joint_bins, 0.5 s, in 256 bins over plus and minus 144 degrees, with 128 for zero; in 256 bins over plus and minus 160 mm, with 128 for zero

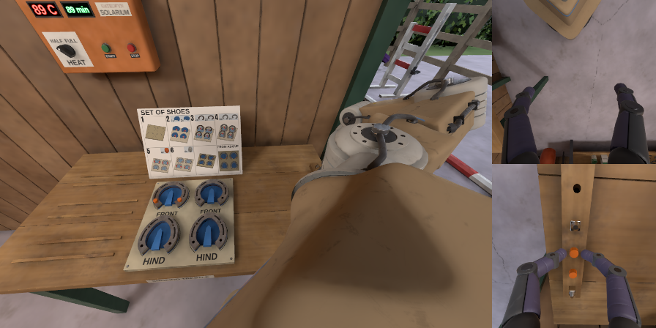R joints 84 117 -116 91 -57 3 26, 53 -659 36, 1 0 -100, 79 61 1, 22, tips 0 -20 146, 0 19 147. L joints 102 49 -118 124 -70 -5 111, 306 313 97, 0 0 -100, -63 77 0, 126, tips 0 74 147, 0 -73 147. Torso joints 534. Base. Head -56 44. Camera 62 -70 607, 40 -60 -70, -83 -56 0

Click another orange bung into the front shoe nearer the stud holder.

128 128 128 128 128 128 128 0 128 132 127 128 121 126 128 128 128 128 128 128 128 255 128 128 128 128 128 128 128 128 128 128 128 128
